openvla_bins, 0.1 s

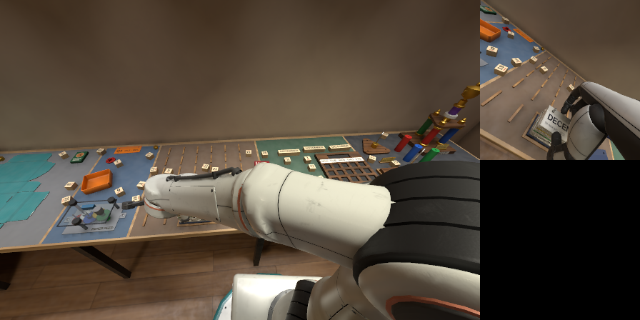R -192 170 671, 1 72 70, -7 -70 71, 30, tips 23 31 157, 23 101 157, 9 64 89, -15 61 80, -31 59 72. Base. Camera 1433, 0 -72 -69

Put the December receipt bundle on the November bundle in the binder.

128 128 128 128 128 128 27 128 125 129 127 132 130 128 128 128 128 128 128 128 128 128 128 128 128
